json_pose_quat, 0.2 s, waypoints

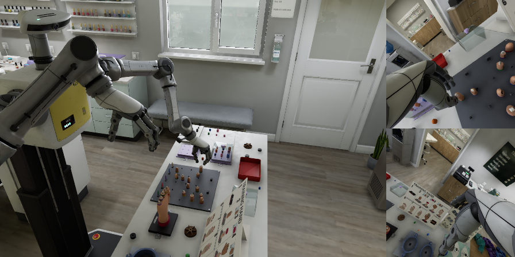R 514 -258 573, 0 0 -100, 100 0 0, 104, tips 9 -10 133, 25 112 135, 7 113 135, -11 113 131. L 576 357 72, 0 0 -100, -100 0 0, 25, tips 15 -30 134, 25 -71 135, 7 -71 135, -11 -44 71. Base. Camera 811 -812 951, -20 85 -49, 97 24 1
{"right": {"position": [0.514, -0.258, 0.573], "rotation": [0.001, -0.707, -0.707, 0.001], "gripper": 0.104, "thumb": [0.009, -0.010, 0.133], "index": [0.025, 0.112, 0.135], "middle": [0.007, 0.113, 0.135], "ring": [-0.011, 0.113, 0.131]}, "left": {"position": [0.576, 0.357, 0.072], "rotation": [0.001, 0.708, -0.706, 0.000], "gripper": 0.025, "thumb": [0.015, -0.030, 0.134], "index": [0.025, -0.071, 0.135], "middle": [0.007, -0.071, 0.135], "ring": [-0.011, -0.044, 0.071]}, "base": [0.000, 0.000, 0.000]}

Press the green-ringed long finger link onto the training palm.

{"right": {"rotation": [0.001, -0.707, -0.707, 0.000]}, "left": {"position": [0.576, 0.356, 0.068], "index": [0.025, -0.072, 0.135]}}
